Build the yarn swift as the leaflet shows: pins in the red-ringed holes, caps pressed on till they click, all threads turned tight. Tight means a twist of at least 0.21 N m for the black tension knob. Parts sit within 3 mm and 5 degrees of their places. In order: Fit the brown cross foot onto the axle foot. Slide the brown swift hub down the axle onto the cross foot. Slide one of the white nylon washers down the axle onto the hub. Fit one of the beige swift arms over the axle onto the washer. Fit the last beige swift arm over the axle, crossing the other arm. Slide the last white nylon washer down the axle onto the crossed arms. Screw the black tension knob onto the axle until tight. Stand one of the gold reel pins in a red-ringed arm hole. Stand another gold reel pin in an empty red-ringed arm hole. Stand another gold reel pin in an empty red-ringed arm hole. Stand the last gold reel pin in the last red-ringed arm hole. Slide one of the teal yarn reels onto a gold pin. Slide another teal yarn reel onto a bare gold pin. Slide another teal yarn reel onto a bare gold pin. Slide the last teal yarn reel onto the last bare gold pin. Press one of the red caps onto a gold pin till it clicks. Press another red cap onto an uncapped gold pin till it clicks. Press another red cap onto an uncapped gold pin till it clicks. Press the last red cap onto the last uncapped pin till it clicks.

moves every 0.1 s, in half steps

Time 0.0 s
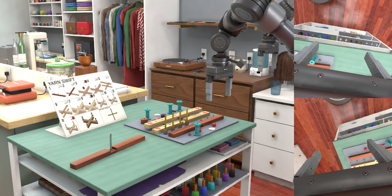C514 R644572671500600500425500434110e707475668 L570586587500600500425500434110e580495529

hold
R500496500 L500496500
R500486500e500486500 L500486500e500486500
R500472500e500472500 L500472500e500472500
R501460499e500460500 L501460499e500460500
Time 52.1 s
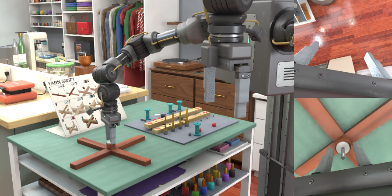C514 R459638610500600500456500590047e490540653 L537549418500600500530500404110e594458404

R521472521
R533474535
R544478547500498500500
R558478561500496500500
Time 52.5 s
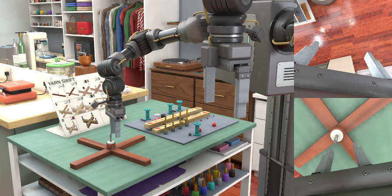C514 R463633615500600500456500590047e495537661 L537549418500600500530500404110e594458404

R571476576500494500500
R578476583500492500500
R581478583499492499500
R582478585499492499500
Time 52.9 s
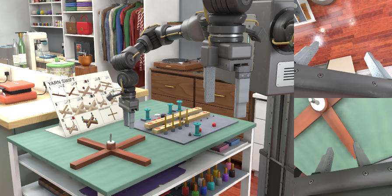C514 R480628632499600500451500587047e510531677 L537549418500600500530500404110e594458404

R581478586501492499500
R581480586501492499500
R582482585499492499500
R582482585499492499500
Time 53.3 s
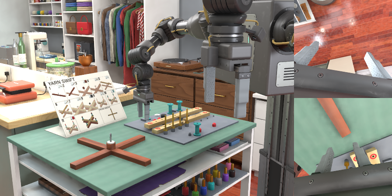C514 R496624649500600500446500584047e529522689 L537549418500600500530500404110e594458404

R581480586500492500500
R581480586500492500500e605448531
R581482586500492500500e608450522
R581482583500492500500e602450514
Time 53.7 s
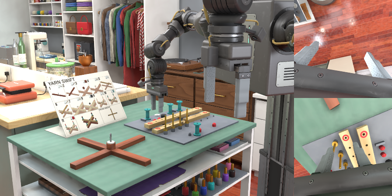C514 R513620666500600500442500581047e550511696 L537549418500600500530500404110e594458404

R584482586500492500500e600446507
R581482586500494500500e593450500
R582484587500494500500e588456494
R581490586500492500500e582464491
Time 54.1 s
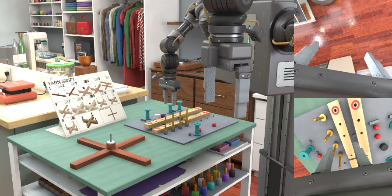C514 R529616684500600500438500578047e569501696 L537549418500600500530500404110e594458404

R581500586500492500500e566474490
R578522583500492500500e548494494
R574542579500492500500e530510498
R558566563500492500500e503534506
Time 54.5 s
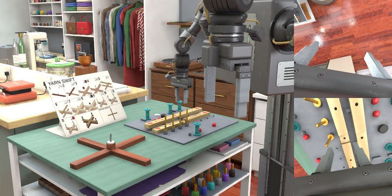C514 R545620700500600500433500574047e580499695 L537549418500600500530500404110e594458404

R544584549500494500500e489550509
R526582528500494500500e476556510
R513572516e476550507
R506552506
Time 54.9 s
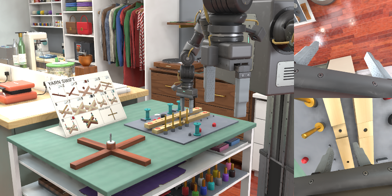C514 R552636708500600499430501572047e576509697 L537549418500600500530500404110e594458404

R504536501
R503518500
R500510500
R500504500
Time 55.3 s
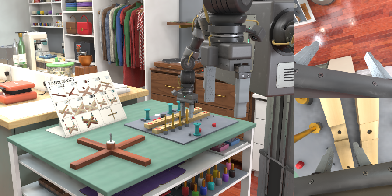C514 R552641708500600499430500572047e574514697 L537549418500600500530500404110e595458404

hold
hold
hold
R501500499
R501502499
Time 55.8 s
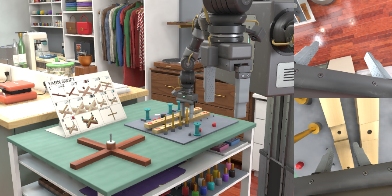C514 R552642708500600500430500572047e574514697 L537549418500600500530500404110e595458404

R501506499
R497510500503498500500e506514500 Le499500499
R497514503e554542494 Le497500497
R500520500e579566488
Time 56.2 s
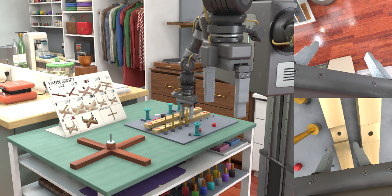C514 R552643708500600501430499571047e577517697 L536549418500600500530500404110e594458404

R504524493e559564488
R504520496e528544491
R500514500e518532493
R499510499e514524494
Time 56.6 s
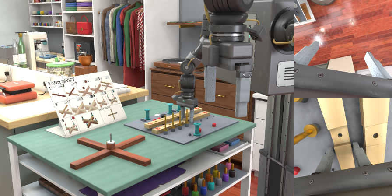C514 R553648707500600501430500571047e586527694 L537549418500600500530500404110e594458404

hold
hold
hold
R501498501500500500460
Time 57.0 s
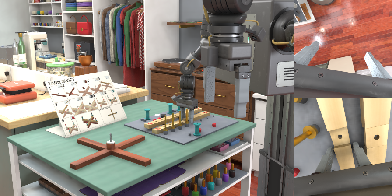C514 R552648707500600501430500571047e587529694 L537549418500600500530500404110e594458404

R500500500500500500460
R499500501500500500460
hold
R500500500500500500490
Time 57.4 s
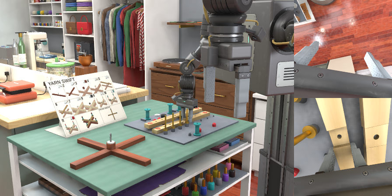C514 R552648707500600501430500571035e587529694 L537549418500600500530500404110e594458404

R501500499500500500490
R501494499500500500490
R500482500
R499462499
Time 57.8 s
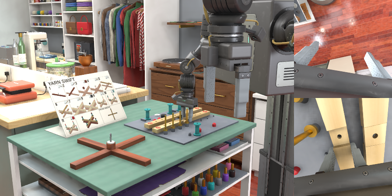C514 R552646707500600501430500571035e587527694 L537549418500600500530500404110e594458404

R496438496
R489422483e517446500
R473418465e510450501
R455424446500498500500e496460501 Le501500499
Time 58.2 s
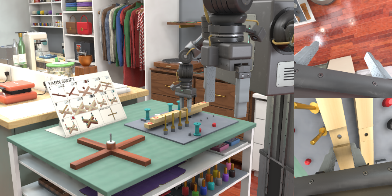C514 R549631703500600501430499571035e590517694 L537549418500600500530500404110e594458404

R442440434e476474504
R432454424497496500500e465488507
R429466418
R428474414
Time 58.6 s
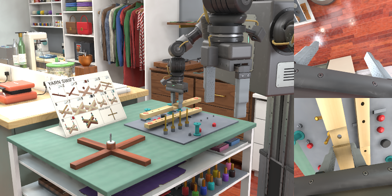C514 R535622687500600501429500570035e583514696 L537549418500600500530500404110e594458404

R426480413500496500500
R428484414e414516507
R428488414
R425490414499498501500
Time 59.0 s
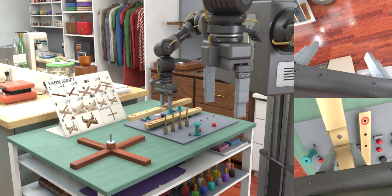C514 R520619670501600501427500569035e565516697 L537549418500600500530500404110e594458404

R426492413499496501500
R426494413499496501500
R426496413497496500500
R426498413
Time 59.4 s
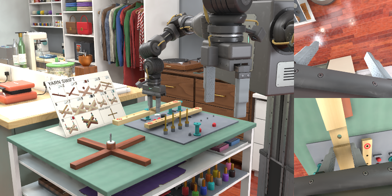C514 R507618655500600500426500567035e542519694 L537549418500600500530500404110e594458404

R426500413500496500500
R426500413
R426500413499496501500e389506441
R428502414
